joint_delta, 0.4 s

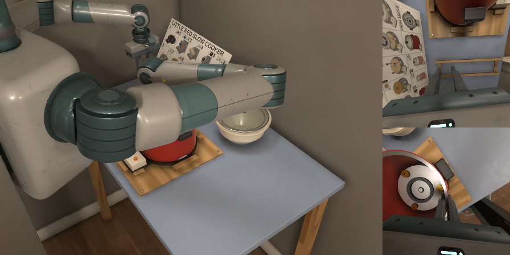R joints 77 19 -101 120 -109 83 -13, 438 -16 135, 1 0 -100, -90 -44 -1, 7. L joints 79 37 -92 82 82 -80 -58, 685 253 148, 0 0 -100, -97 24 0, 32. Torso joints 807. Base. Camera -252 -665 961, 62 46 -64, 58 -81 -2

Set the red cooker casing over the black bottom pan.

R495500496499485496502493 B500500500
